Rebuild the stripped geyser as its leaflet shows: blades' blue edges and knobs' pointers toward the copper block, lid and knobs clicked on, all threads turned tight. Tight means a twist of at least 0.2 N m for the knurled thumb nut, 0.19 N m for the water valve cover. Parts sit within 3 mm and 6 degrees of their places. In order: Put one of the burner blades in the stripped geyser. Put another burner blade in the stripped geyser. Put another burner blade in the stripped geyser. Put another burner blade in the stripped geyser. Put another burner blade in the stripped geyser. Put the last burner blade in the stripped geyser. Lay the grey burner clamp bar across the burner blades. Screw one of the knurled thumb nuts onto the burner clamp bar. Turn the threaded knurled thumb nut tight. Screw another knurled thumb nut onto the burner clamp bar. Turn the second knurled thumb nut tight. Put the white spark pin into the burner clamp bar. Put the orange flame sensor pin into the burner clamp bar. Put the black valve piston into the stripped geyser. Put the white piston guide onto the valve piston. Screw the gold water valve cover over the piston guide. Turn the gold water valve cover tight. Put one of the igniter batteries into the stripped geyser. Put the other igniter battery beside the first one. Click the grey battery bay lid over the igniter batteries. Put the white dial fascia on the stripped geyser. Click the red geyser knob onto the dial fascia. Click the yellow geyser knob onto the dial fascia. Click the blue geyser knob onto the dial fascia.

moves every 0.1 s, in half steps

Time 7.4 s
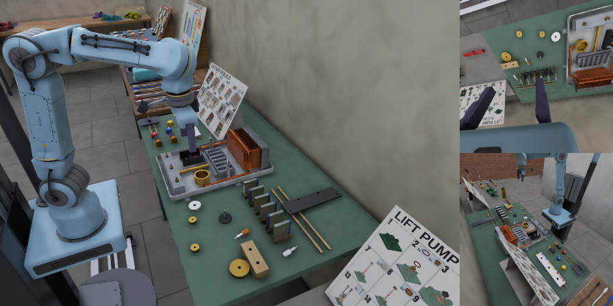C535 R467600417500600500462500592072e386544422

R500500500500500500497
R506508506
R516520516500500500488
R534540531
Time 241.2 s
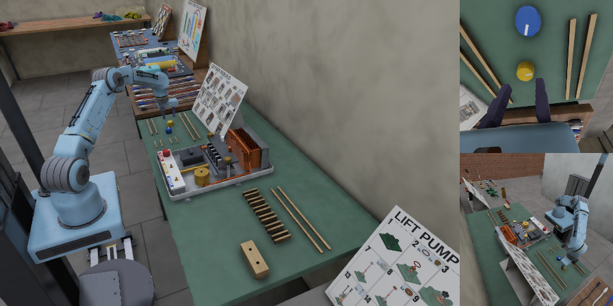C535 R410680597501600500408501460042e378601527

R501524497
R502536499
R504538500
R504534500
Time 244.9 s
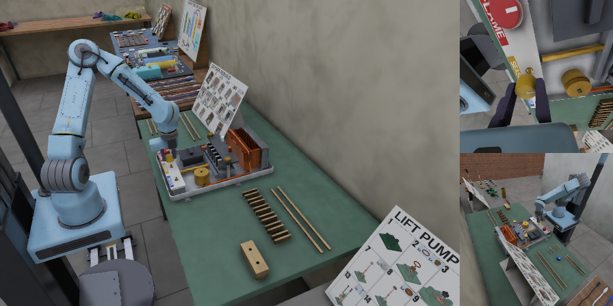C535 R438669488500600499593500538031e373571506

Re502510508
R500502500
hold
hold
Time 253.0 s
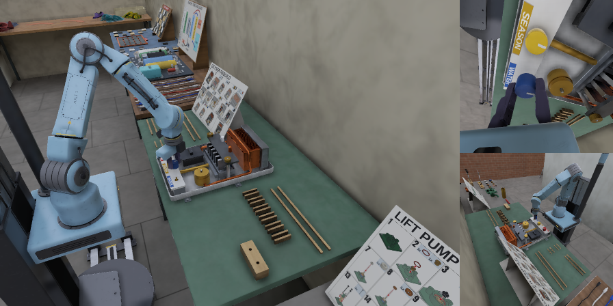C535 R445667475500600500556499583031e385561491

R516506440498518501500e533506493
R512512468e524510505
R505516488500502500500e517510506
R501512497
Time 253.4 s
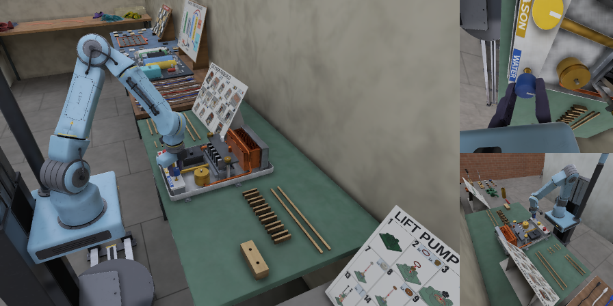C535 R447670469500600500561500580031e391563491

R500506500
hold
hold
hold
R498510501
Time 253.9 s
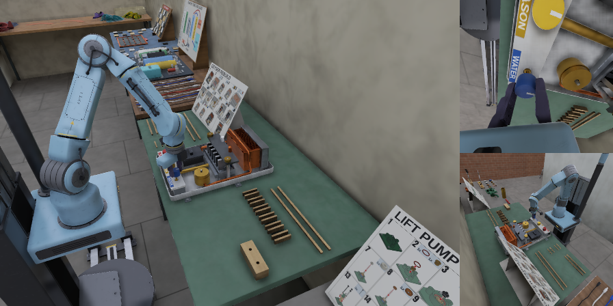C535 R447671469500600500560500580031e391563491

R497520502500502500500
R497524502
R498522501
R500520500
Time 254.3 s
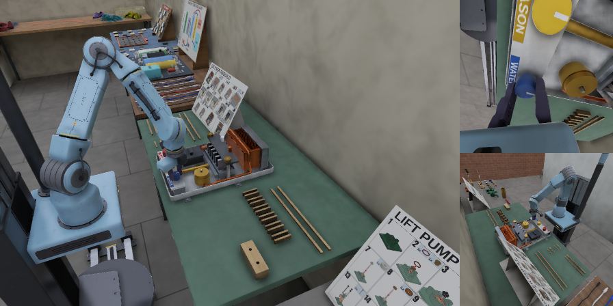C535 R446676469500600500561500579031e394565492

R500520500
R498516501
R498518501
R498520501500500500500
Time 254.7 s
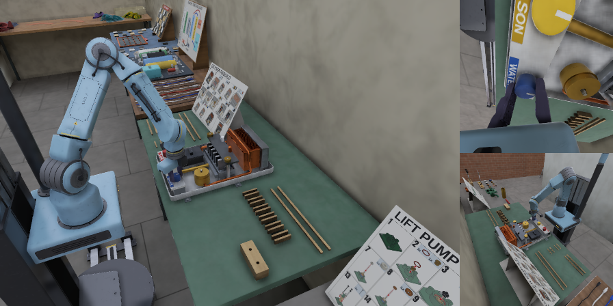C535 R446677469500600500561501579031e395566493

hold
hold
hold
R498506501
R498498501
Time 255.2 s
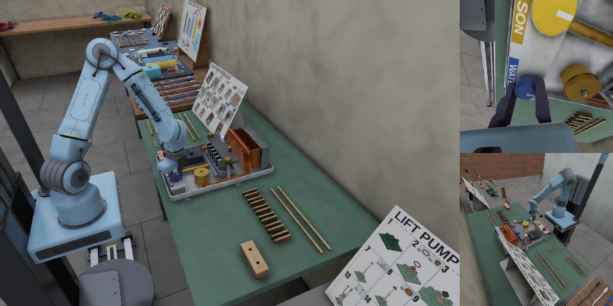C535 R446677469500600499561501579031e395567493

R498496501
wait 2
R500496504501500502510
R501494506501500502508
R503478505
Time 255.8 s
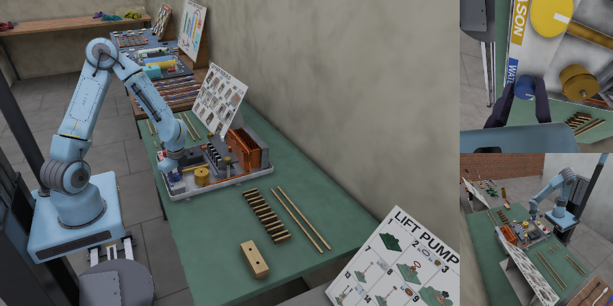C535 R446676470499600500561501579039e395566493

R501460502500500500504
R495430499
R488404495500500500515e432454461
R478392490e417450448
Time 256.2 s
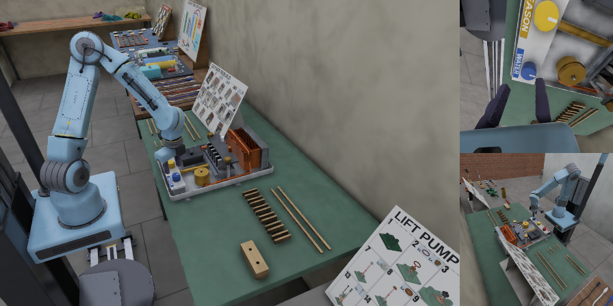C535 R446665470499600500561501579045e385559487

R470396487500500500511e417446427
R472422488e438458432
R483452491500500500500
R494480497
